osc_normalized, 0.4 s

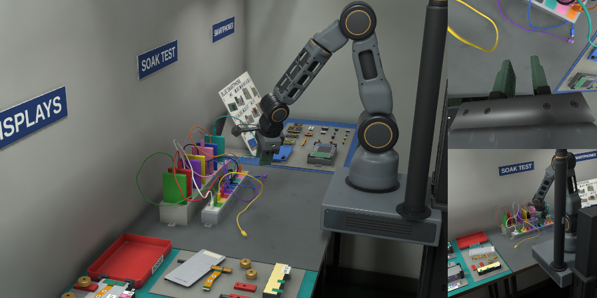R 395 -12 160, 22 -26 -94, 49 -81 33, 26. Base. Camera -23 1650 802, 30 -89 -34, -95 -31 0

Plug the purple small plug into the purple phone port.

[-0.136, -0.480, 0.008, -0.468, 0.383, 0.467, 0.44, 0.000, 0.000, 0.000]
